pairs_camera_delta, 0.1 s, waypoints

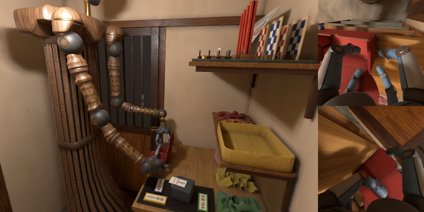R -7 445 1310, 22 25 94, 14 -96 22, 82, tips 0 38 117, 72 0 181, 0 140 160, -76 1 183. L 54 349 1503, 9 99 -6, -52 9 85, 79, tips 0 44 179, 55 0 179, 0 -55 179, -37 0 179. Base. Camera 1624, 2 -96 -26

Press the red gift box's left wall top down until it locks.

R: position x=+0 y=+0 z=+0 rotation rx=-0.3 ry=-0.4 rz=-0.2 grip=+1 thumb thumb_x=+0 thumb_y=+0 thumb_z=+1 index index_x=-11 index_y=+0 index_z=-1 middle middle_x=-1 middle_y=+0 middle_z=+0 ring ring_x=+11 ring_y=+0 ring_z=+0 | L: position x=+0 y=-2 z=+1 rotation rx=-0.2 ry=-0.1 rz=+0.2 grip=-1 thumb thumb_x=+0 thumb_y=+0 thumb_z=+0 index index_x=-1 index_y=+0 index_z=+0 middle middle_x=+0 middle_y=+0 middle_z=+0 ring ring_x=+0 ring_y=+0 ring_z=+0 | base forward=+0 left=+0 turn_left=+0.0
